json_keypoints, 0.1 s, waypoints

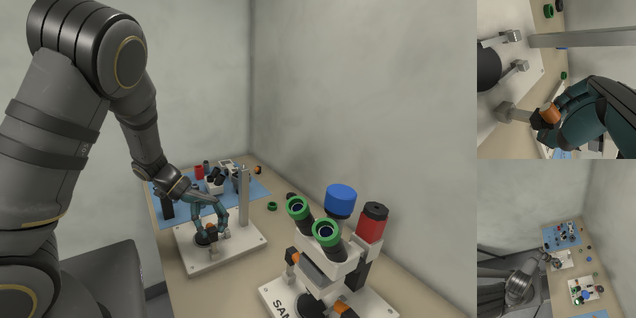R 346 147 889, -1 -61 -79, 100 -1 -1, 27, tips 12 19 104, 17 58 105, 3 59 105. Base. Camera 218 -256 1284, 40 81 -44, 89 -45 -1
{"arm": {"points": [347.1, 220.3, 984.0, 322.5, 147.3, 889.1, 369.0, 146.8, 888.8], "thumb": [12.3, 19.2, 104.3], "index": [16.9, 58.2, 105.4], "middle": [2.8, 58.6, 105.2]}, "base": [0.0, 0.0, 0.000]}

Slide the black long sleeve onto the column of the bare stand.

{"arm": {"points": [347.3, 220.5, 984.5, 320.9, 147.5, 889.6, 371.2, 147.0, 889.3], "thumb": [12.5, 17.1, 104.3], "index": [17.9, 61.4, 105.4], "middle": [3.8, 60.9, 105.2]}, "base": [-0.1, 0.1, 0.000]}
